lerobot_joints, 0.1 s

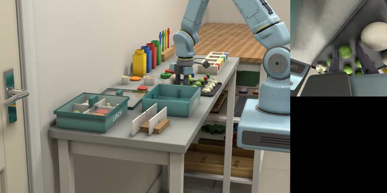R joints 18 32 -3 128 0 24 -82, 430 -142 24, 0 1 -100, 75 -66 0, 39. Torso joints 521. Base. Camera 54 1686 516, 27 -92 -28, -96 -28 0
{"j1.pos": 18.3, "j2.pos": 32.0, "j3.pos": -3.5, "j4.pos": 127.6, "j5.pos": -0.1, "j6.pos": 24.0, "j7.pos": -81.9, "grip.pos": 54, "t1.pos": 520.7, "forward.pos": 0.0, "left.pos": 0.0, "turn_left.pos": 0.0}

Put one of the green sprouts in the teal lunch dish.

{"j1.pos": 18.2, "j2.pos": 32.0, "j3.pos": -3.6, "j4.pos": 127.5, "j5.pos": 0.1, "j6.pos": 24.0, "j7.pos": -81.6, "grip.pos": 42, "t1.pos": 520.7, "forward.pos": 0.0, "left.pos": 0.0, "turn_left.pos": 0.0}
